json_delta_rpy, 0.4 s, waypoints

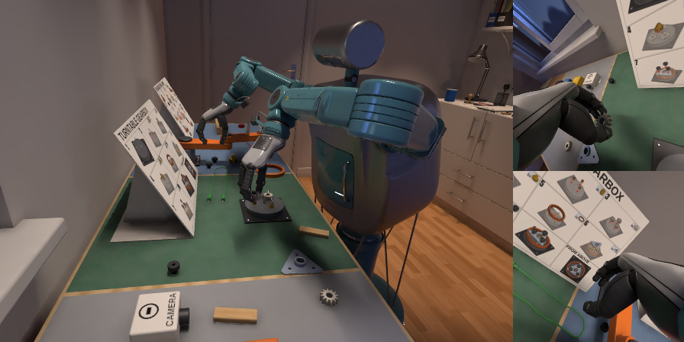R 499 -248 133, 1 0 -100, 94 -34 1, 42, tips 15 18 124, 24 75 125, 7 75 125. L 504 151 125, 1 0 -100, -80 -60 -1, 26, tips 15 -24 124, 25 -63 126, 6 -67 125. Base. Camera 743 729 440, -36 -85 -38, -93 37 5

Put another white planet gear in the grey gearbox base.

{"right": {"position": {"x": -0.2, "y": -0.1, "z": 0.2}, "thumb": {"thumb_x": 0.1, "thumb_y": -0.1, "thumb_z": 0.0}, "index": {"index_x": 0.0, "index_y": 0.1, "index_z": 0.0}, "middle": {"middle_x": 0.0, "middle_y": -0.1, "middle_z": 0.0}}, "left": {"position": {"x": -21.2, "y": -10.7, "z": 3.0}, "rotation": {"roll": 0.1, "pitch": 0.7, "yaw": 0.6}, "grip": 0.11, "thumb": {"thumb_x": 2.0, "thumb_y": -9.0, "thumb_z": -2.0}, "index": {"index_x": -1.3, "index_y": 7.1, "index_z": -2.0}, "middle": {"middle_x": 0.4, "middle_y": 1.9, "middle_z": -0.5}}, "base": {"forward": -0.1, "left": 0.0, "turn_left": 0.0}}
